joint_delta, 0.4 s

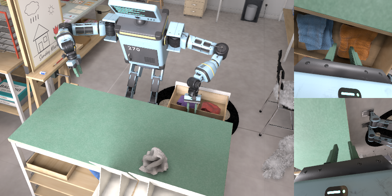R joints 117 69 -84 107 -77 85 -51, 474 -331 941, 0 27 -96, -100 2 1, 32. L joints 96 87 -97 118 59 -58 40, 402 473 763, 24 11 -96, -1 -99 -11, 39. Torso joints 386. Base. Camera 1880 535 2019, -75 -20 -63, -28 96 4

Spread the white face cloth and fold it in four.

L536539556520611441418500 B500500500
